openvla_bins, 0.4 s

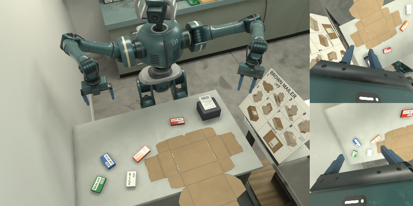R -262 -17 1167, 8 65 76, 96 -24 11, 110. L 436 -68 1178, -11 87 47, -92 -27 28, 43. Base. Camera 1284, -8 -65 -76

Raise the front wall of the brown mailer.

128 128 128 128 128 128 255 72 139 129 137 169 137 99 128 128 128
